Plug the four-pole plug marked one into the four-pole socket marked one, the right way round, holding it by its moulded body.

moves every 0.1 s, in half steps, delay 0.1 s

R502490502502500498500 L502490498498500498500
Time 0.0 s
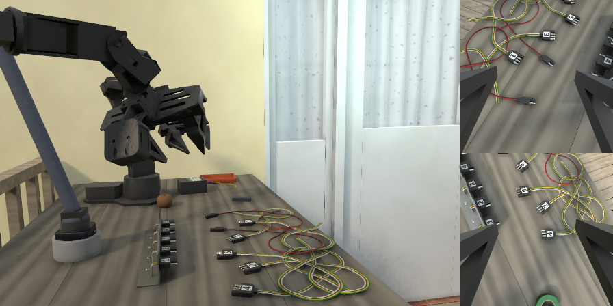C508 R480523387533576557594479473066 L476534496547566441421501438066

L504490496500502496500
L508494492508510492500
L519500485523524485500
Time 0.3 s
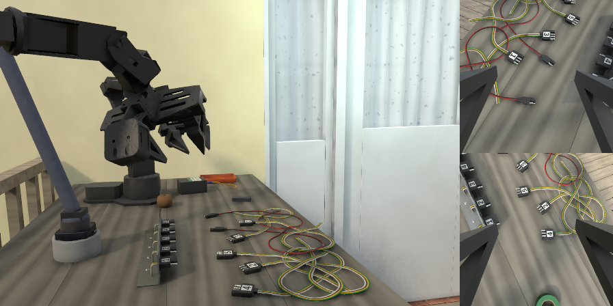C508 R480523387533576557594479473066 L476534496547566441421501438066

L531506476542542474500
L546514467558560465500
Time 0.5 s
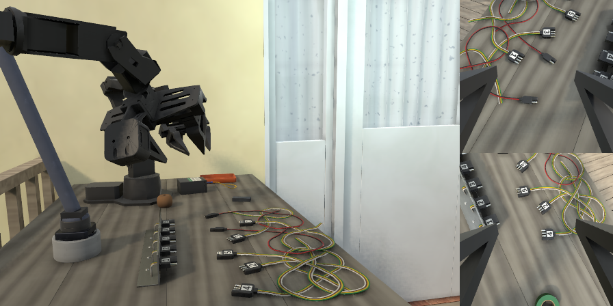C508 R480523387533576557594479473066 L476535496545568443418506442066

L559528459572578460500
L569542452585596459500
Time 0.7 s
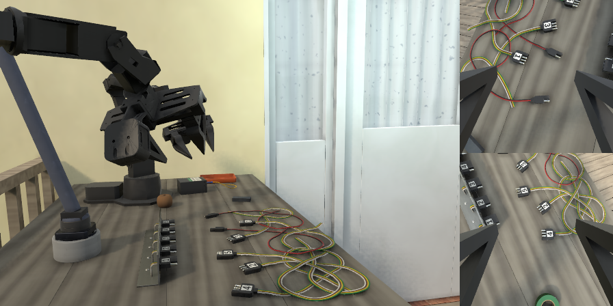C508 R480523387533576557594479473066 L479537494543573447412521457066

L577558451592610461500
L581570453596620466500
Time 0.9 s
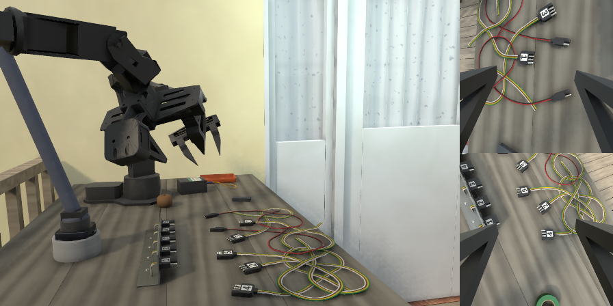C508 R480523387533576557594479473066 L483540492540578452408534479066

L583580459594624472500
L580584465587622479500
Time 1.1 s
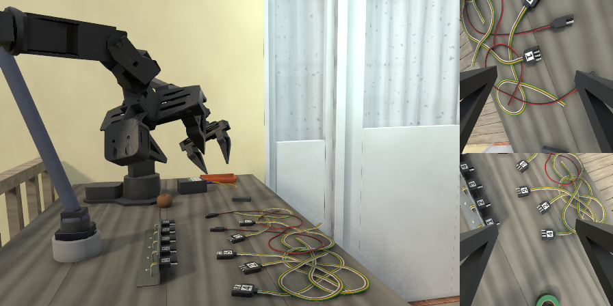C508 R480523387533576557594479473066 L490547488534588466415544530066

L574584470579614487500
L566576476569602492500
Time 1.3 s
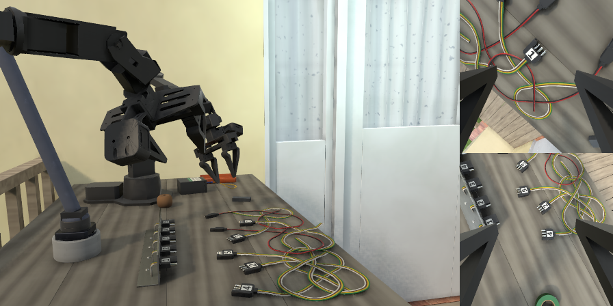C508 R480523387533576557594479473066 L495553486530592476430539560066

L553564481556584497500
L541546484540564498500
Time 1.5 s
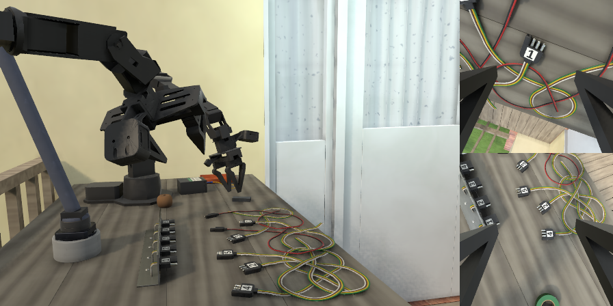C508 R480523387533576557594479473066 L501563484526596490462519590066

L527524488524540499500
hold
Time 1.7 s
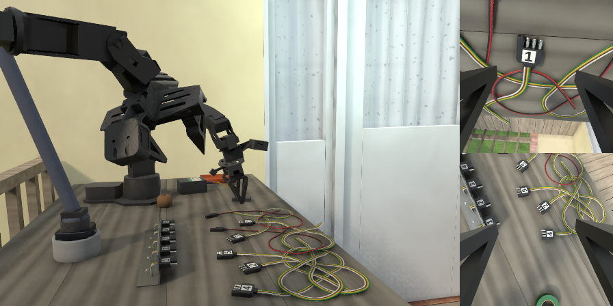C508 R480523387533576557594479473066 L504568483524597499482506598066

L511492491504508496500
hold
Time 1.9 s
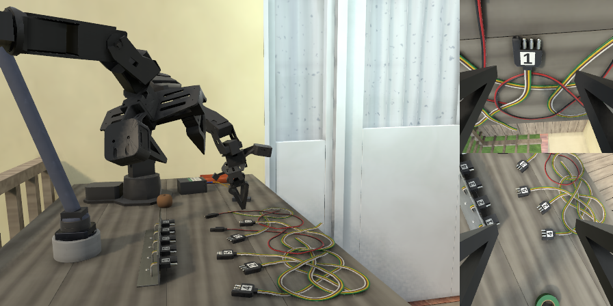C508 R480523387533576557594479473066 L506571483524597502489501599066

hold
L506504494496500500488
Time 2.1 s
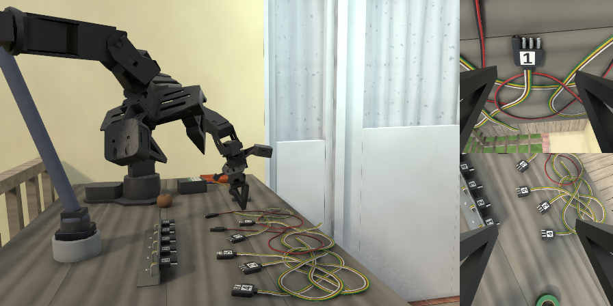C508 R480523387533576557594479473066 L506571483524597503490500600066

L508522496494496502500
L514536495490494501500
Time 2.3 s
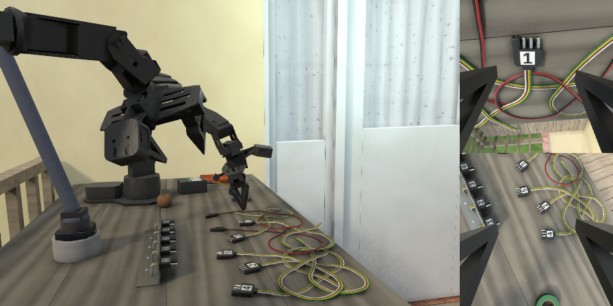C508 R480523387533576557594479473066 L506571483524597503490500600066

L518544497490494501500
L518544497492494500500
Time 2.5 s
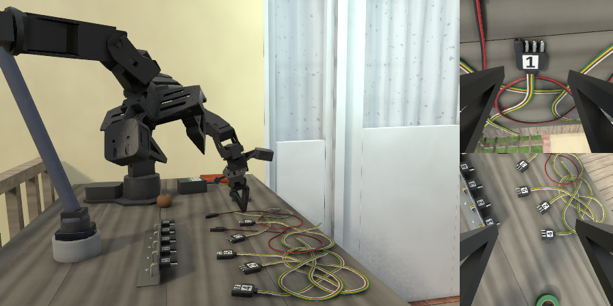C508 R480523387533576557594479473066 L506574482523597501490501599054

L514538497
L510528495
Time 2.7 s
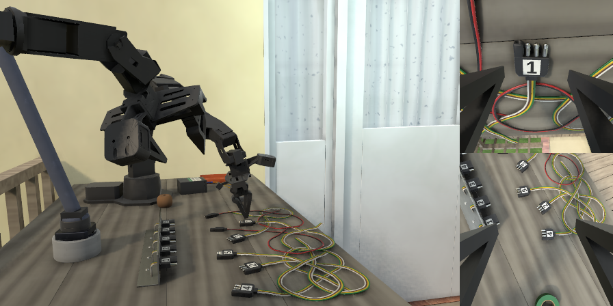C508 R480523387533576557594479473066 L508578482523597499488504599054

L506520494
L506510496
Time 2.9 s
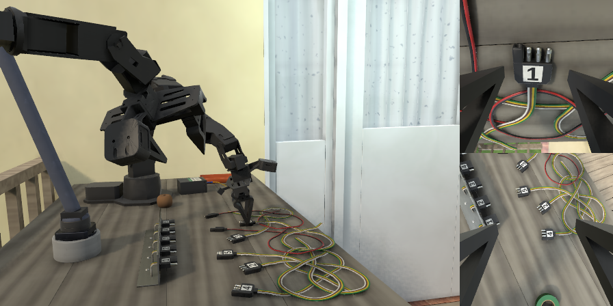C508 R480523387533576557594479473066 L508581481522597499487504599054

L506504496
hold
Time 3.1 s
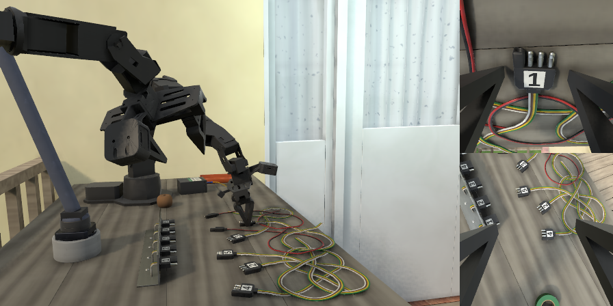C508 R480523387533576557594479473066 L508583481522597499487504599054

hold
L506496498498498498460
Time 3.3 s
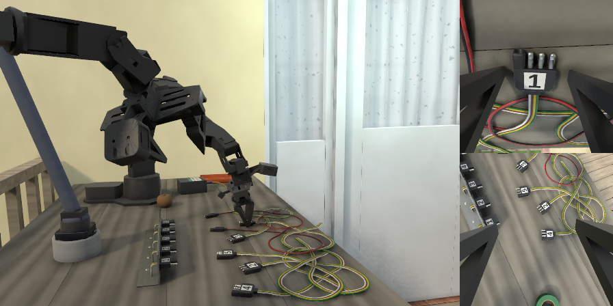C508 R480523387533576557594479473066 L509583481522597499487504599054

L506496498498498498460
L506496500498498498460
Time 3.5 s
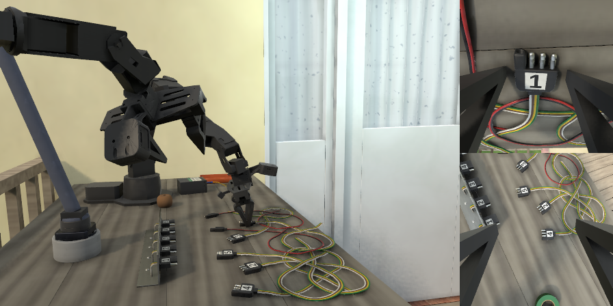C508 R480523387533576557594479473066 L508583481523597498487505599046

L506496502500500500460
L506496504500500500467
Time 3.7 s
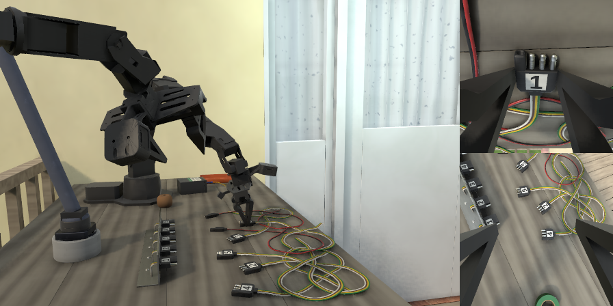C508 R480523387533576557594479473066 L508583480523597498487505599033

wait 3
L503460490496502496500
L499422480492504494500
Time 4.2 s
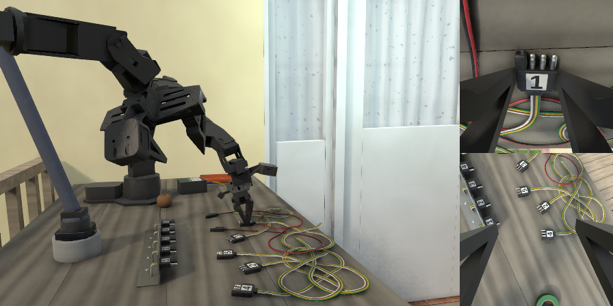C508 R480523387533576557594479473066 L508583480523597498487505599032

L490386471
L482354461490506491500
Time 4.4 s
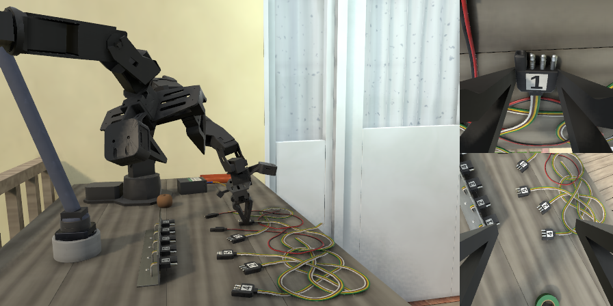C508 R480523387533576557594479473066 L508581481522598499487504599032

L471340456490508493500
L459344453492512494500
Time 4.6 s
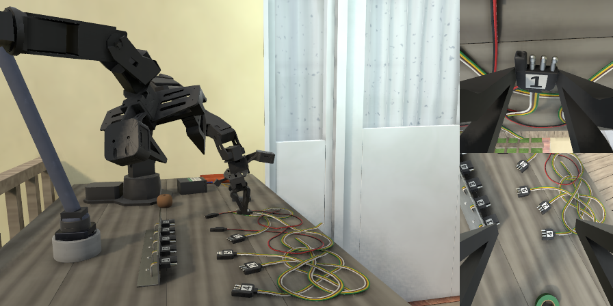C508 R480523387533576557594479473066 L506574479522597498488505599033

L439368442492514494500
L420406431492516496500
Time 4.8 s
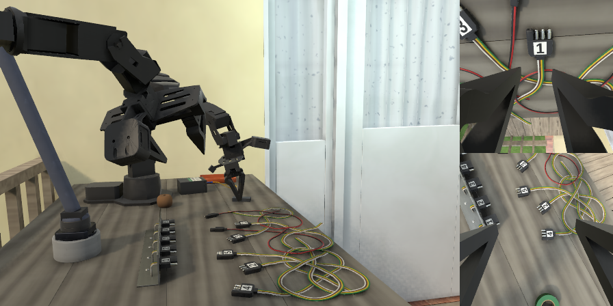C508 R480523387533576557594479473066 L502562475522597497491505599022

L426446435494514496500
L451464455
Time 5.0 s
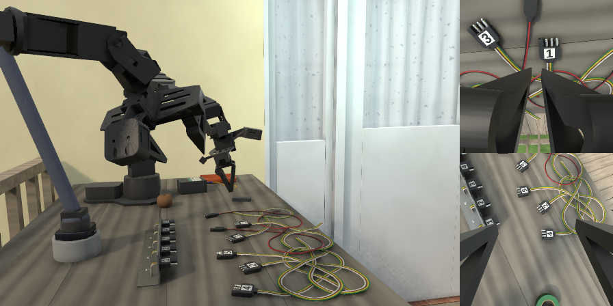C508 R480523387533576557594479473066 L496557470522597496495506600004

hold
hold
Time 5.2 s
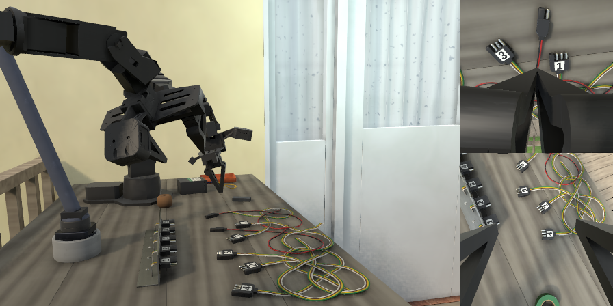C508 R480523387533576557594479473066 L491557467522598495498505600000

hold
L514494505496496498540
L525506512496492498540
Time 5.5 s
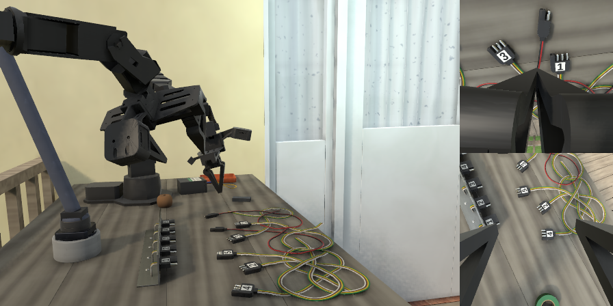C508 R480523387533576557594479473066 L491557467522598495499505600000

L541528524496486498540
L552548535498480498540
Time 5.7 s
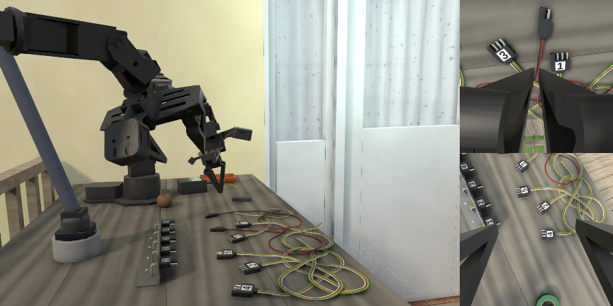C508 R480523387533576557594479473066 L492558467522597495498506600008

L556560539498478498537
L556562539498480498500
